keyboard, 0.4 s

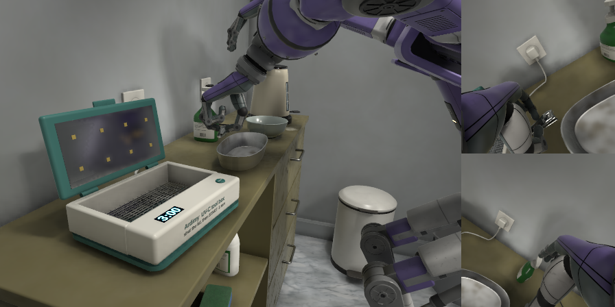R 56 -11 894, 0 100 0, -94 0 34, 96, tips 15 -12 123, 21 106 124, 4 106 125, -13 107 122. L -16 173 681, 0 100 0, 98 0 -20, 3, tips 17 -33 106, 19 -58 107, 6 -44 68, -10 -41 60. Camera 991, 1 30 95, 100 -2 0

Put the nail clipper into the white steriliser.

L> a18 r8 s40 q16 x3
